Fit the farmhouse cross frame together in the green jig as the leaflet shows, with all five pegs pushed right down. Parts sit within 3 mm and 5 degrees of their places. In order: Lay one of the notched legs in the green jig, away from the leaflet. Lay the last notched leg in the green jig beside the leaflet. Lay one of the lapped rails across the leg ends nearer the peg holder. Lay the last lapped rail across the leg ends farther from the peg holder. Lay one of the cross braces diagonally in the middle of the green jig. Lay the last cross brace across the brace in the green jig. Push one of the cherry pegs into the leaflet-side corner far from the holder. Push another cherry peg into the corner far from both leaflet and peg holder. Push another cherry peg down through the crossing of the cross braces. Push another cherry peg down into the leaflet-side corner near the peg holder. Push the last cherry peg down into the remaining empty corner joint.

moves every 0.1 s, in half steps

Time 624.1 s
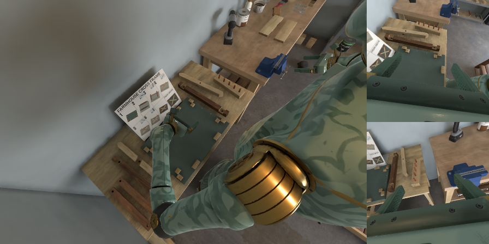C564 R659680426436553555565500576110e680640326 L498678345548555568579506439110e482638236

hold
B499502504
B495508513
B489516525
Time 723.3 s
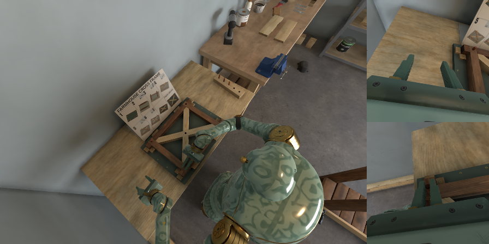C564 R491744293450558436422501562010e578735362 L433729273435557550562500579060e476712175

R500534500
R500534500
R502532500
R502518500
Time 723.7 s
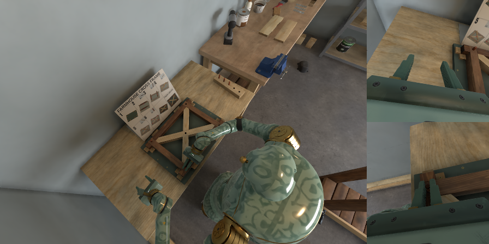C564 R491751293450558436422501562010e580737361 L433729273435557550562500579060e476712175

hold
R500504500
hold
R500504500500502498520
hold
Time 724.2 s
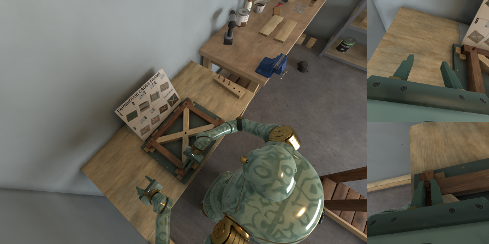C564 R491751293450558436422501562028e581738360 L433729273435557550562500579060e476712175

hold
hold
R502496500
R507472509
R515448522500504500500
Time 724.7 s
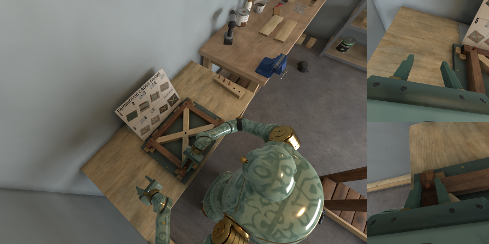C564 R491750293450558436422501563030e581737361 L433729273435557550562500579060e476712175

R531452551500514502500
R545472581500524500500
R553488598500528500500
R554496605500530500500
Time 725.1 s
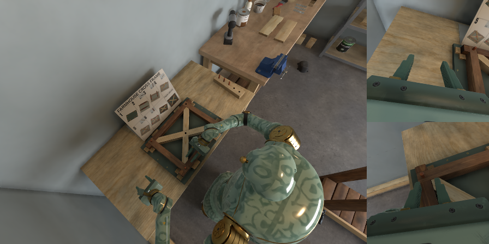C564 R498742306442558443430501572030e593734370 L433729273435557551562500579060e476711175

R554500605502532500500e606492523
R554500605502532500500
R554500605500532500500
R556500605500532502500
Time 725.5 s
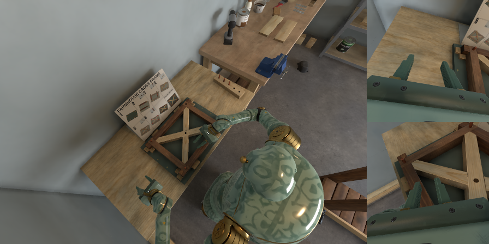C564 R510742330429558460451500587030e615731374 L433729273435557551562500579060e476711175

R556500605500532500500
R556500605502532500500
R556500605502532500500
R556500605500532500500
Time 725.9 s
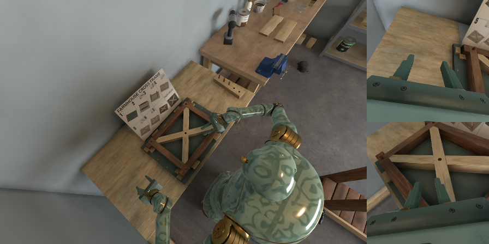C564 R522742352422558477472500596030e636721375 L433729273435557551562500579060e476711175

R558500607500532500500
R558500607500532500500
R558500607502532502500
R556500605502532502500
